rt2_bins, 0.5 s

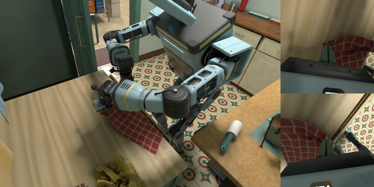R 410 -66 237, 0 0 -100, -62 -78 0, 2. L 581 11 236, 6 -34 -94, -99 -15 -1, 2. Base. Camera 757 670 974, -38 -63 -68, -87 48 4

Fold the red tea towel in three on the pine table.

0 138 162 128 129 128 145 255 133 172 128 128 128 143 255 119 121 112
